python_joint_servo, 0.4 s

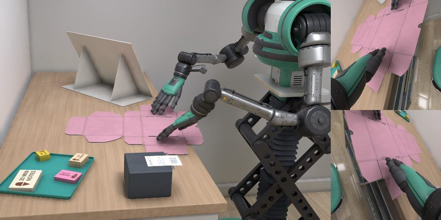R joints 13 44 -33 119 41 -69 3, 389 -145 862, -10 -10 -99, 76 64 -14, 32, tips 56 104 74, 27 144 96, 3 156 98, -18 145 97, -39 121 88. L joints -1 25 0 115 40 -83 -30, 398 235 863, -9 11 -99, -73 67 14, 31, tips 56 -103 75, 27 -144 97, 1 -155 100, -18 -145 97, -39 -120 88. Torso joints 334. Base. Camera 652 1472 1403, -13 -94 -31, -99 12 5
right.servo_j([0.223, 0.771, -0.574, 2.073, 0.710, -1.211, 0.052])
right.gripper.move(0.032)
right.move_thumb(0.056, 0.104, 0.074)
right.move_index(0.027, 0.144, 0.096)
right.move_middle(0.003, 0.156, 0.098)
right.move_ring(-0.018, 0.145, 0.097)
right.move_little(-0.039, 0.121, 0.088)
left.servo_j([-0.021, 0.432, -0.006, 2.009, 0.701, -1.456, -0.527])
left.gripper.move(0.031)
left.move_thumb(0.056, -0.103, 0.075)
left.move_index(0.027, -0.144, 0.097)
left.move_middle(0.001, -0.155, 0.100)
left.move_ring(-0.018, -0.145, 0.097)
left.move_little(-0.039, -0.120, 0.088)
torso.move(0.334)
base.move(0.000, 0.000, 0.000)

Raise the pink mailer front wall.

right.servo_j([0.162, 0.933, -0.499, 2.066, 0.926, -1.138, -0.154])
right.gripper.move(0.016)
right.move_index(0.027, 0.144, 0.095)
right.move_middle(0.005, 0.147, 0.109)
right.move_ring(-0.017, 0.145, 0.097)
right.move_little(-0.040, 0.123, 0.085)
left.servo_j([-0.192, 0.374, -0.098, 2.221, 0.497, -1.463, -0.317])
left.gripper.move(0.016)
left.move_thumb(0.055, -0.104, 0.074)
left.move_index(0.027, -0.143, 0.097)
left.move_middle(0.011, -0.145, 0.111)
left.move_little(-0.040, -0.123, 0.085)
